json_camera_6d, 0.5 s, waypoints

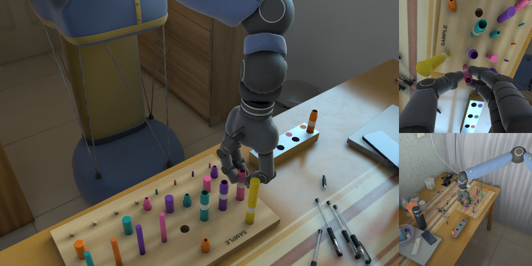R 96 92 821, -5 75 66, -70 -50 51, 4, tips 0 -14 175, 15 14 178, -15 11 177. Base. Camera 686, 0 -77 -64
{"arm": {"position": [0.096, 0.092, 0.821], "rotation": [-0.712, 0.439, -0.548, -0.701, -0.497, 0.512], "gripper": 0.004, "thumb": [0.000, -0.014, 0.175], "index": [0.015, 0.014, 0.178], "middle": [-0.015, 0.011, 0.177]}, "base": [0.000, 0.000, 0.000]}

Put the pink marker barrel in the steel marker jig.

{"arm": {"position": [0.125, 0.032, 0.820], "rotation": [-0.712, 0.439, -0.548, -0.701, -0.496, 0.513], "gripper": 0.000, "thumb": [0.000, 0.002, 0.169], "index": [0.015, -0.003, 0.171], "middle": [-0.015, 0.000, 0.172]}, "base": [0.000, 0.000, 0.000]}
